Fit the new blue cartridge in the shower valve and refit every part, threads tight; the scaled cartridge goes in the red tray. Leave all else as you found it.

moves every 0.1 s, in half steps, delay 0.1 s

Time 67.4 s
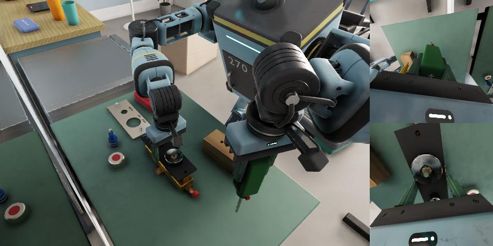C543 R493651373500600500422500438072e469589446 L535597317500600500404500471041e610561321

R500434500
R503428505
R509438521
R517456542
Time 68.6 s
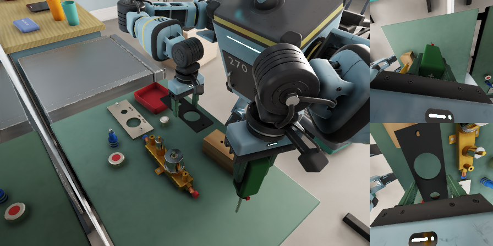C543 R508637410500600499422500438072e457579467 L535597317500600501404500471041e610561321

R529572568
R522582556
R514590539
R510588524e503550503
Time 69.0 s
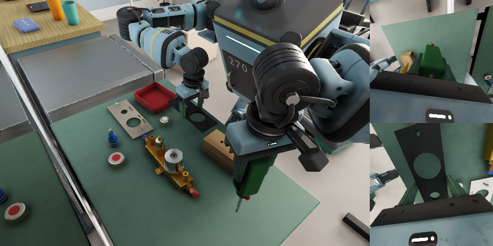C543 R513654424500600500421500438072e454588474 L535597317500600500404500471041e610561321

R505570512e504536499
R501548502499500502500
R500526500
R500512500500500500516
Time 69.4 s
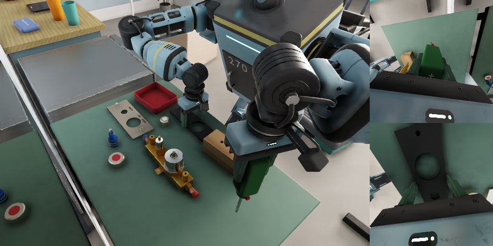C543 R514668427500600500421500438072e455597474 L535597317500600500404500471041e610561321

hold
hold
hold
hold
hold
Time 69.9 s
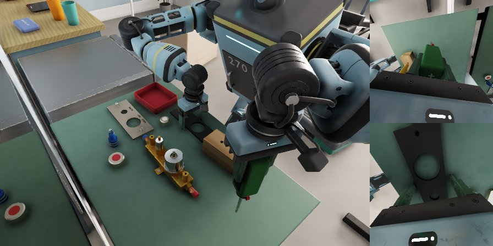C543 R514668426501600500421501438087e455598474 L535597317500600500404500471041e610561321

R500480500
R500458494499500502496
R492440469
R485436442500500500496
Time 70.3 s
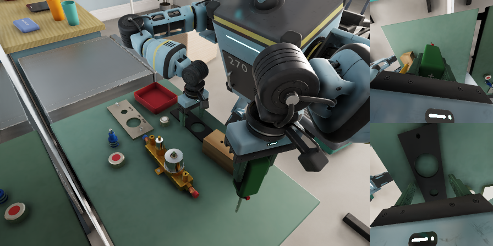C543 R514662425500600500421500438083e455595474 L535597317500600500404500471041e610561321

R478440421
R477446411501500498496 L500498500
R475450404e523468448
R473456403500500500497
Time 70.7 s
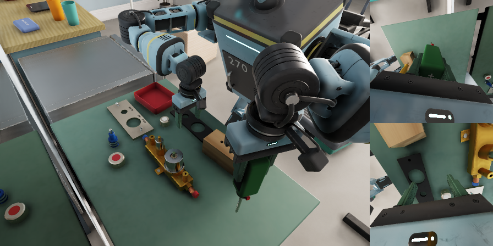C543 R509649407501600500421501438075e457588466 L535597317500600500404500471041e610561321

R474460401
R474464399
R473470397
R472476399
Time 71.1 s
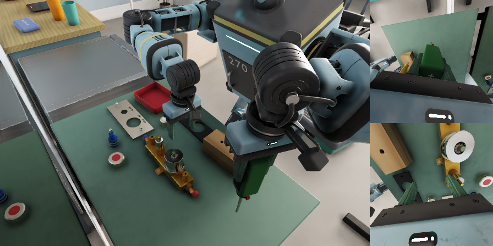C543 R503641385500600501421501438072e464583454 L535597317500600500404500471041e610561321

R475484410
R481498426
R487528457
R494554484
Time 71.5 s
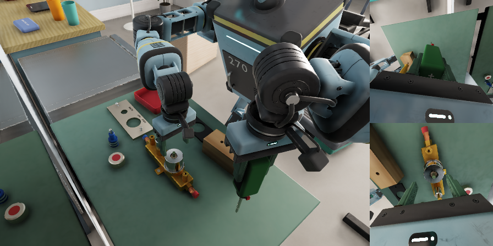C543 R499639367501600500422501438072e474582441 L535597317500600500404500471041e610561321

R497560497
R498550499
R499528502
R499510502
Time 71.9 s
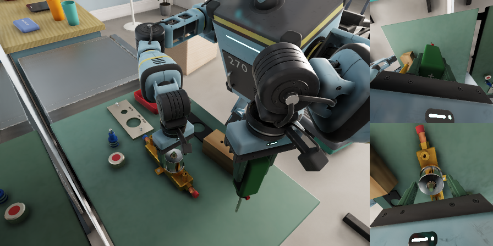C543 R499651366500600500421500438072e476589439 L535597317500600500404500471041e610561321

hold
R500500500500500500479
hold
hold
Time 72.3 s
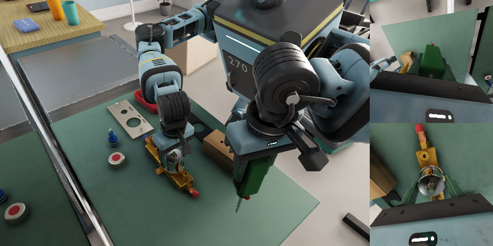C543 R498651366500600500421500438058e476589439 L535597317500600500404500471041e610561321

hold
hold
R500498500500500500493
R500498500500500500504
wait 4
R502478501
R502452501
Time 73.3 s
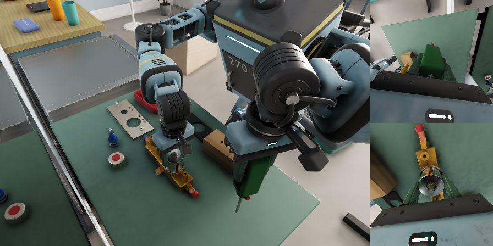C543 R498650366500600500421500438056e476589439 L535597317500600500404500471041e610561321

R499426502
R499414502
R504428509500502500500
R508456523500506500500
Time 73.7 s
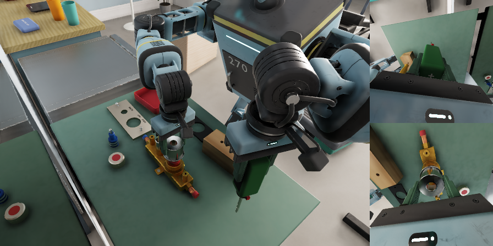C543 R498634366500600500421500438056e476582440 L535597317500600500404500471041e610561321

R515484552500512500500
R522504577500518500500
R526526586500520500500
R524548586501520498500e461514551
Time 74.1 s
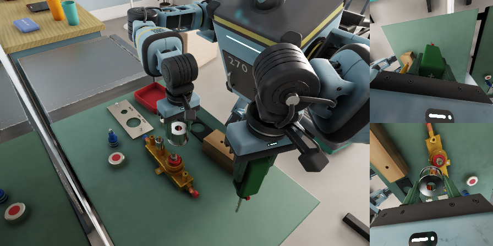C543 R503633381499600499414499448056e467579450 L535597317500600500404500471041e610561321

R521570572501522498500
R517584557502522501500
R512592539502520501500
R506590522500518500500
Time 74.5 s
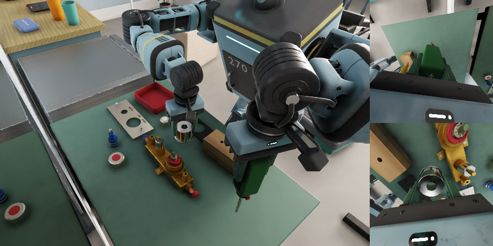C543 R506648393500600500408500461056e463584456 L535597317500600500404500471041e610561321

R503572511500512500500
R501548504500506500500
R500526500
R500512500500500500516
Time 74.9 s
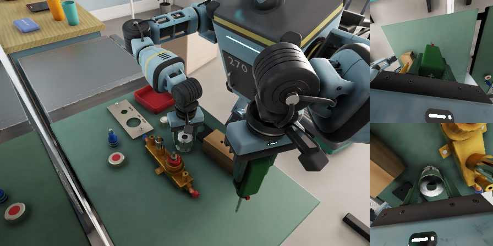C543 R507662395500600500405500468056e462593457 L535597317500600500404500471041e610561321

R500504500
hold
hold
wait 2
R500476500
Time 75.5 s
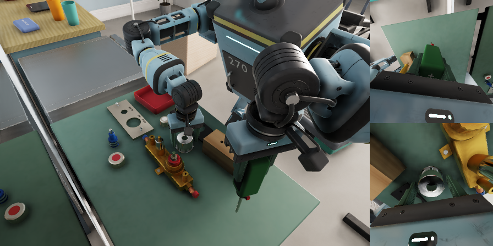C543 R507663395500600500405500468072e462594457 L535597317500600500404500471041e610561321

R501450498500500500495
R497432489498494499500
R494426476500486500486
R485426450500478500500
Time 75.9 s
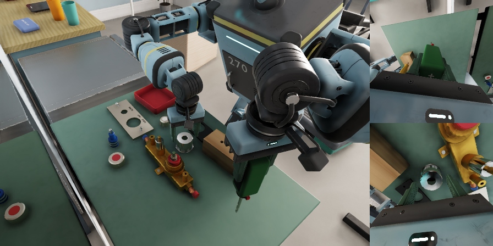C543 R507654394500600500406500467072e462589457 L535597317500600500404500471041e610561321

R479436426501474498481
R475450412501472498500
R474464408500474500500
R476486421499478502500
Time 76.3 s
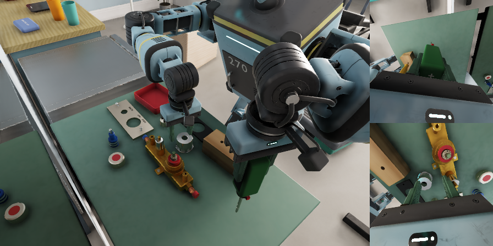C543 R502640379501600500414501450053e468583449 L535597317500600500404500471041e610561321

R482506439499482502500
R488536468499490502500
R494558490500496500500
R498560499
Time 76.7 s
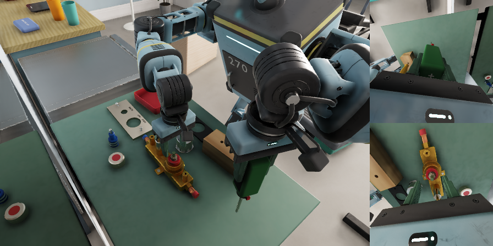C543 R499641366500600500421500439053e476584439 L535597317500600500404500471041e610561321

R500546500
R500526500
R500510500
hold
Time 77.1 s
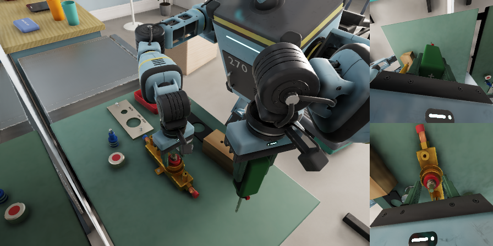C543 R498651366500600500421501438053e476590439 L535597317500600500404500471041e610561321

R499500502500500500474
hold
hold
hold
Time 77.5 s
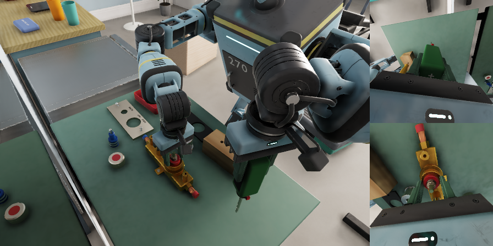C543 R498651366500600500421500438037e476590439 L535597317500600500404500471041e610561321

hold
hold
R500478500
R500456500
R500436500
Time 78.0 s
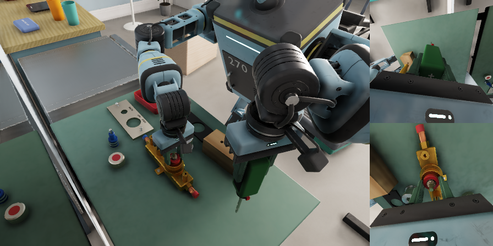C543 R498647366500600501421501438037e476588439 L535597317500600500404500471041e610561321

R501428502
R500448523
R495480546500500500500e466482538
R492506575e450494559
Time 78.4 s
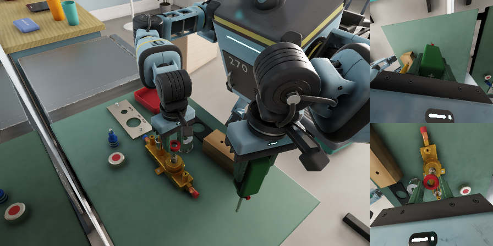C543 R498637369500600500421500438037e474582441 L535597317500600500404500471041e610561321

R490520595500500500500e441508577
R490536603e444516582
R490546601e453520578
R491558593e463528573
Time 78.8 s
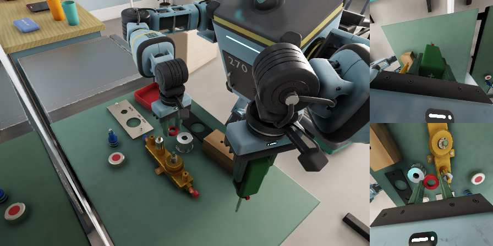C543 R496642389500600499421499438037e462583456 L535597317500600500404500471041e610561321

R491572583e472536565
R492582564e480540550
R495586546e488542534
R499572525
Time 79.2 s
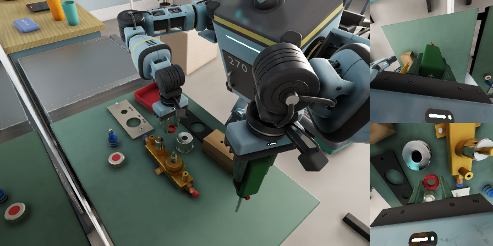C543 R494660407500600500421500438037e455592472 L535597317500600500404500471041e610561321

R500550508
R500528500
R500518500500498500516
hold
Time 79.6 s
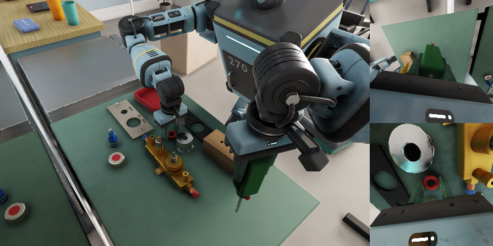C543 R494668408500600500421500438037e455596473 L535597317500600500404500471041e610561321

hold
R500502500
hold
hold
R500480500499504502500
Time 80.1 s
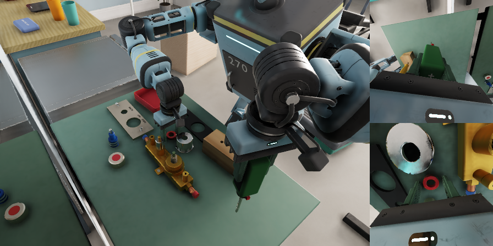C543 R494668408501600500422500438053e455597473 L535597317500600500404500471041e610561321

R502454501499512502503
R501426496500538500500
R502408492500566500500
R502400484500580500500e503446490
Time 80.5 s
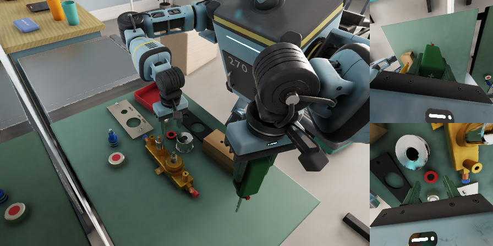C543 R494654407500600500407500462056e455590473 L535597317500600500404500471041e610561321

R503402476500584500503e507444483
R504406464500586500500e512448472
R507416452500586500500e520452458
R508428436500584500500e527456449
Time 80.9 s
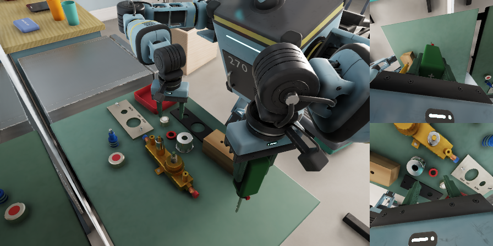C543 R495633399500600500403500525059e458578467 L535597317500600500404500471041e610561321

R507442421500584500503
R508468411500584500500
R510492405499584502500
R509522407498584501500
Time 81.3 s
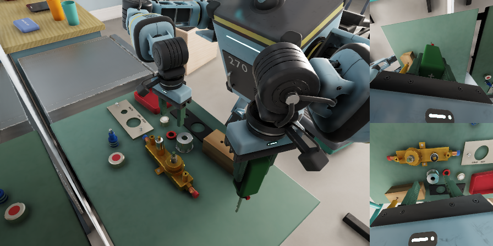C543 R497625383501600501432500573062e464573455 L535597317500600500404500471041e610561321

R509546417498584501500
R504566441499576502500
R502580463499564502500
R500590484498538501500
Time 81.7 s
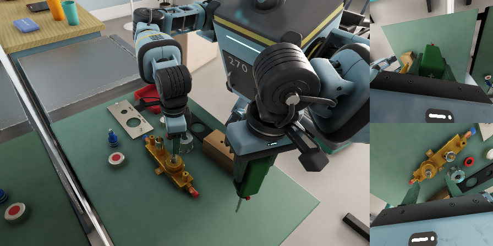C543 R498636367500600501484499599062e475577441 L535597317500600500404500471041e610561321

R501592496
R498574501
R498550501500500500478
R500524500
